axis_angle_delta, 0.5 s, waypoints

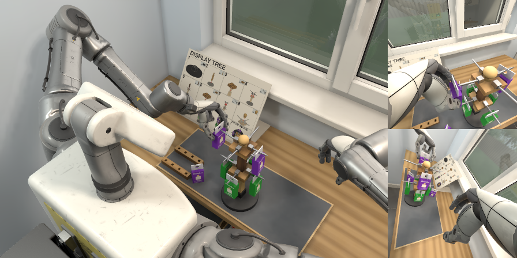R 568 -244 353, 0 0 -100, 64 77 0, 60, tips 12 12 134, 26 89 136, 7 89 136, -11 43 71. L 543 131 291, -1 -47 -88, -100 3 0, 40, tips 14 -21 134, 26 -77 135, 7 -77 135, -11 -46 60. Base. Camera -141 -380 1192, 51 47 -72, 63 -77 -5

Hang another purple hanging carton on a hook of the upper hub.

right position: 0.0 0.0 0.0; gripper: 6.1; thumb: 0.0 0.0 0.0; index: 0.0 0.0 0.0; middle: 0.0 0.0 0.0; ring: 0.0 0.0 0.0
left position: -0.2 -2.2 -0.7; rotation: -0.91 0.42 0.00 2.3; gripper: 2.5; thumb: 0.1 -1.5 -0.3; index: -0.1 0.8 -0.2; middle: 0.0 0.9 -0.3; ring: 0.0 0.1 0.1
base: 0.0 0.1 0.0
